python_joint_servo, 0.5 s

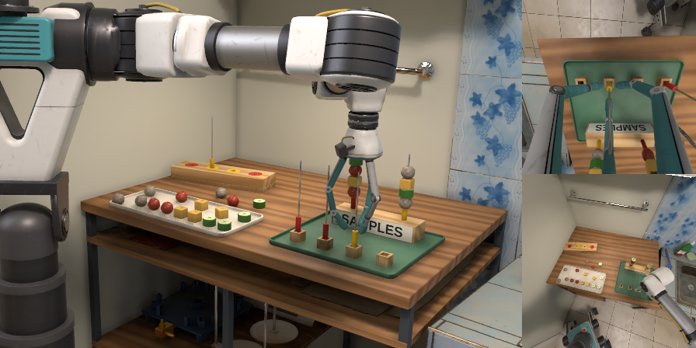R joints 88 130 -100 130 83 -77 -18, 162 -618 73, 0 0 -100, 94 33 0, 31, tips 0 -22 200, 19 11 200, -19 11 199. Torso joints 327. Base. Camera -1043 -327 501, 96 -7 -26, -7 -100 2
arm.servo_j([1.538, 2.262, -1.747, 2.267, 1.452, -1.350, -0.322])
arm.gripper.move(0.031)
arm.move_thumb(0.000, -0.022, 0.200)
arm.move_index(0.019, 0.011, 0.200)
arm.move_middle(-0.019, 0.011, 0.199)
torso.move(0.327)
base.move(0.000, 0.000, 0.000)

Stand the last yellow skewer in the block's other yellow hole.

arm.servo_j([1.543, 2.253, -1.804, 2.257, 1.415, -1.307, -0.317])
torso.move(0.326)
